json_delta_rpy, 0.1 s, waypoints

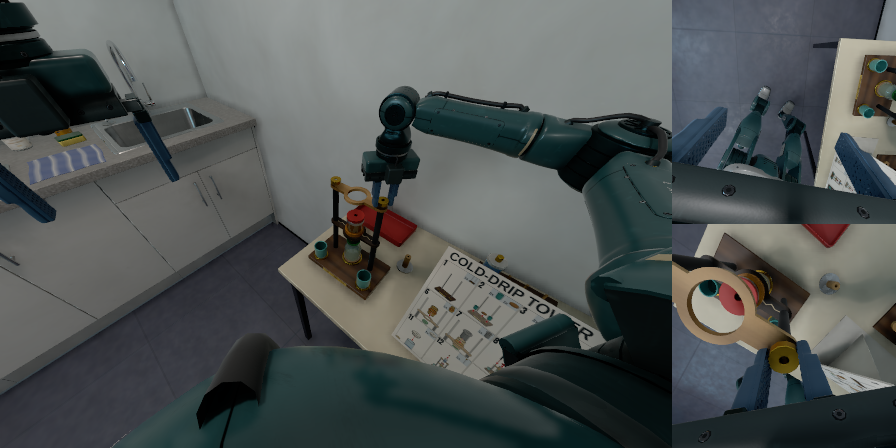R 475 -268 321, 0 0 -100, -21 -98 0, 27. L 389 153 513, 0 0 -100, 33 -94 0, 110. Base. Head -18 45. Camera 107 -25 666, 67 -22 -71, -32 -95 0

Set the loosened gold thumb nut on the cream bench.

{"right": {"position": {"x": 0.2, "y": -0.1, "z": -0.4}, "rotation": {"roll": 0.0, "pitch": 0.0, "yaw": 37.6}, "grip": 0.00}, "left": {"position": {"x": 0.0, "y": -0.8, "z": 0.3}, "rotation": {"roll": 0.0, "pitch": 0.0, "yaw": -0.2}}, "base": {"forward": 0.1, "left": 0.3, "turn_left": 0.0}, "head": {"pan": -0.9, "tilt": -0.7}}
